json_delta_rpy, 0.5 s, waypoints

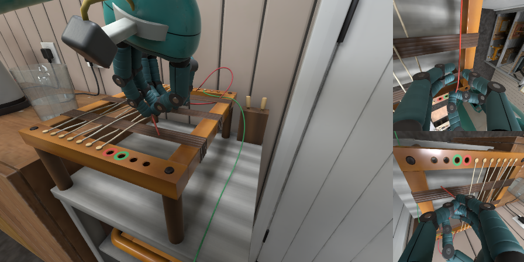R 403 128 192, 35 30 -88, 5 94 34, 0, tips 0 -6 147, 12 3 147, -12 5 148. L 456 110 183, -25 -38 -89, -21 -88 43, 13, tips 0 15 145, 12 -15 147, -12 -15 147. Base. Head 12 30. Camera 194 19 279, 85 18 -50, 21 -98 0

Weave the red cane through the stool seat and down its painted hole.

{"right": {"position": {"x": -0.1, "y": -0.1, "z": 0.1}, "thumb": {"thumb_x": 0.0, "thumb_y": 5.7, "thumb_z": -2.5}, "index": {"index_x": 0.0, "index_y": -3.8, "index_z": -1.5}, "middle": {"middle_x": 0.0, "middle_y": -5.4, "middle_z": -2.3}}, "left": {"position": {"x": -0.2, "y": -0.6, "z": -0.7}, "grip": 0.01, "thumb": {"thumb_x": 0.0, "thumb_y": -5.0, "thumb_z": 0.0}, "index": {"index_x": 0.0, "index_y": 7.0, "index_z": 0.1}, "middle": {"middle_x": 0.0, "middle_y": 7.0, "middle_z": 0.1}}}
